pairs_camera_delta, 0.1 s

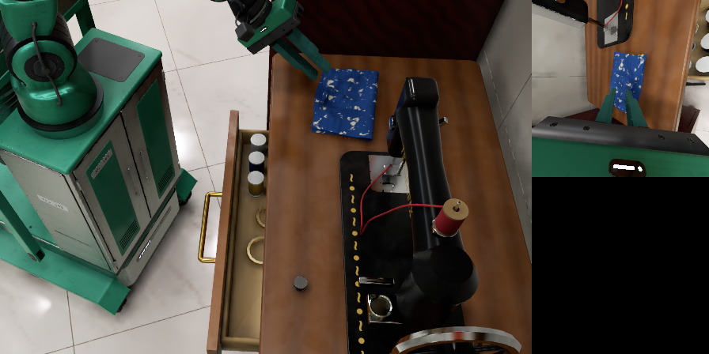R 107 -220 1100, 70 51 49, -68 29 67, 23. Camera 1697, 2 -56 -83

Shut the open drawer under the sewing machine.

position x=+18 y=+10 z=+12 rotation rx=-0.1 ry=+0.4 rz=-0.3 grip=-23
